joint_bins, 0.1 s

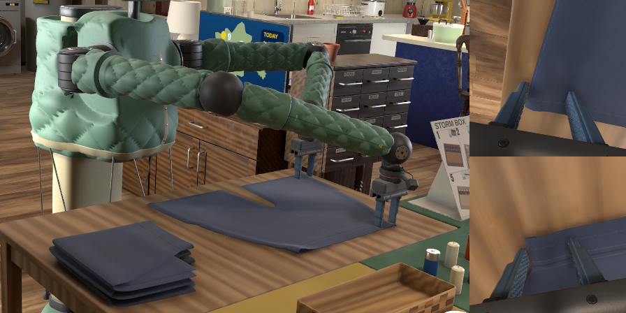R joints 94 6 -112 57 105 -74 62, 967 76 15, 0 0 -100, -24 -97 0, 51. L joints 96 65 -110 130 -99 77 -128, 577 298 15, 0 0 -100, -23 -97 0, 48. Torso joints 576. Base. Camera 1678 -1734 694, -54 80 -27, 81 58 7

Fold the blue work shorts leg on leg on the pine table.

128 128 128 129 127 128 129 111 128 128 128 128 128 128 128 106 128 128 128 128
